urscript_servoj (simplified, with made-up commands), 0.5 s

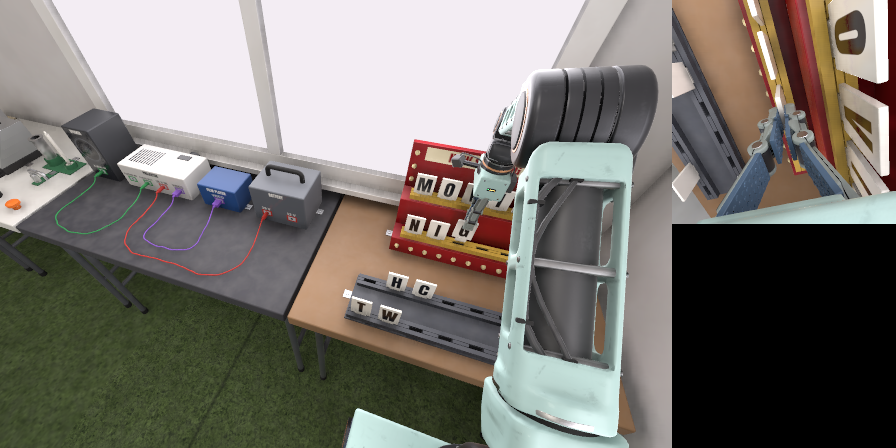R joints -9 48 -14 77 12 56 -98, 628 -1 166, 1 0 -100, 100 0 1, 5. Torso joints 356. Base. Camera -5 161 752, 64 22 -74, 32 -95 0
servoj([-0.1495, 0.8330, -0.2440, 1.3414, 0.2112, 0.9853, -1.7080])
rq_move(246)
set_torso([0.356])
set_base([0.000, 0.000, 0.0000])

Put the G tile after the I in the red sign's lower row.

servoj([-0.1456, 0.8530, -0.2376, 1.3464, 0.2130, 0.9599, -1.7093])
rq_move(255)
